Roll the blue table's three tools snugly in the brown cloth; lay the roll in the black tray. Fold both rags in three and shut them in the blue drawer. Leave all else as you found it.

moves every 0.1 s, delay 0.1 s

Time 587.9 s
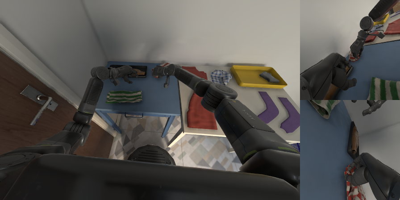C557 R515646400506587550406488532004t515533625i516561625m507544574r490540566l479539560e568583303 L473624371533592520435538434024t515480624i515426625m506456575r490460566l479461559e418617279 E505555

R501496498499500496500t500490500i499511500
R501496497499500496500
R502496497499500496500i500502500
R503496497498500497500
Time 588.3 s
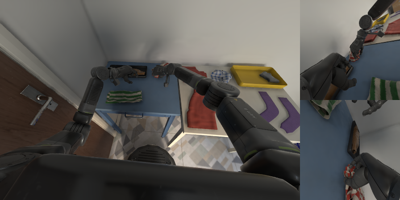C557 R516645399509587549405493532020t515522625i515572625m507544574r490540566l479539560e568581304 L473624371533592520435538434024t515480624i515426625m506456575r490460566l479461559e418617279 E505555

R502496498498500497500
R501496498499500497500
hold
hold
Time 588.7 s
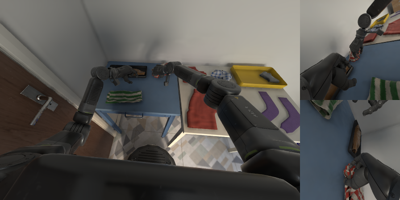C557 R517644399513587547405497532021t515522625i515572625m507544574r490540566l479539560e568579305 L473624371533592520435538434024t515480624i515426625m506456575r490460566l479461559e418617279 E505555

hold
R501500501500498500500t500504500i500496500
R501501503500496500500t501508499i501494499r500500499
R501503504500495500500t500503500i500498500r501500500
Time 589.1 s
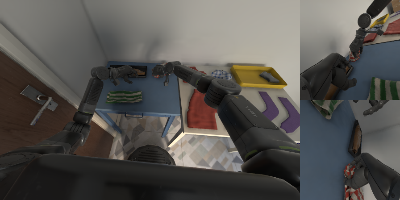C557 R517644399514587547405498531020t515523625i515571625m507544574r490540566l479539560e568579305 L473624371533592520435538434024t515480624i515426625m506456575r490460566l479461559e418617279 E505555

R501503503500495500500t500505499i500496499r500500499
R500504502t500498500i500500501r500500501
R500504500t500498500
R501504499
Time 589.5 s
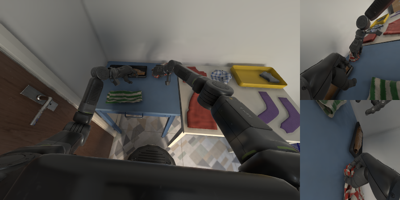C557 R517646401511587547403498525012t515528624i515567625m507544574r490540566l479539560e562581305 L473624371533592520435538434024t515480624i515426625m506456575r490460566l479461559e418617279 E505555

R501503498
hold
hold
hold
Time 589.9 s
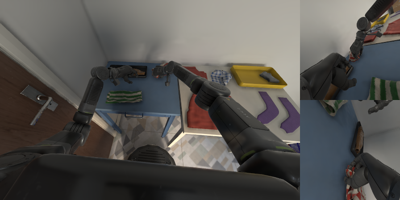C557 R517648401511587547403498525015t515526624i516568626m507544574r490540567l479539560e560581305 L473624371533592520435538434024t515480624i515426625m506456575r490460566l479461559e418617279 E505555

R501499499
R501500499
R501501498
R501502498
R501502499
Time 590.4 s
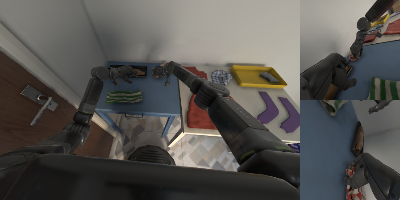C557 R517648401511587547403498525015t515526624i516568626m507544574r490540567l479539560e560582305 L473624371533592520435538434024t515480624i515426625m506456575r490460566l479461559e418617279 E505555

R501503499
Ri499500499
Ri499501499
Rt501502501i500499500
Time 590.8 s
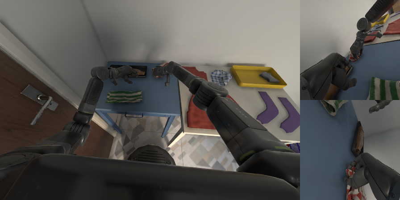C557 R517649401511587548403498525015t514525624i515568626m507544574r490540567l479539560e559582305 L473624371533592520435538434024t515480624i515426625m506456575r490460566l479461559e418617279 E505555

Rt502505499i501494499r500500499
R500502498t503515496i502484496m500500497r500500497l500500498
R500502498t504528490i504473490
R499501498t505528489i505474489m500500497r500500497l501500497
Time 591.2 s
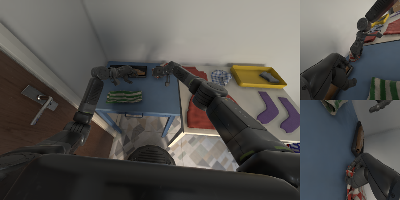C557 R517649401511587547403498526007t514531623i516561624m507544573r490540565l479539559e558582305 L473624371533592520435538434024t515480624i515426625m506456575r490460566l479461559e418617279 E505555

Rt504522491i504480491m500500497r500500497
R499501499t504523490i504479490m500500497r500500497l501501498
Rt504525488i505477488m500500497r500500497l500500498
R499502499t504526488i505476487m500500497r500500497l500500498
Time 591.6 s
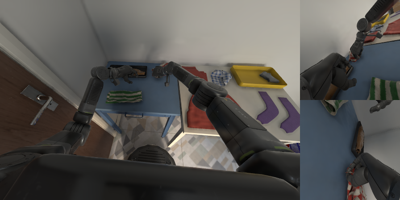C557 R516649401511587547403498525000t515538622i517553622m507544569r490540562l479540556e558582305 L473624371533592520435538434024t515480624i515426625m506456575r490460566l479461559e418617279 E505555

R499502498t504528487i505475486m500500497l500500498
R499502498m500500497r500501497l500501498
R499502498t504529486i505474485m500500497l500501498
R498502498i505473485m500501498
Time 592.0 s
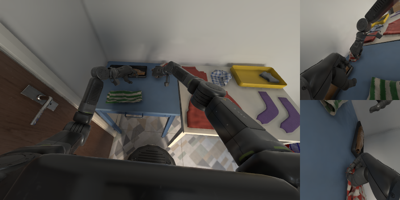C557 R516649402511587548403498526000t515539622i517553623m507544565r490540558l479540553e557582305 L473624371533592520435538434024t515480624i515426625m506456575r490460566l479461559e418617279 E505555

Rr499501499l500501499
R498502498i505473485l500501499
Rt504530485i505473484r500502499
R499501498
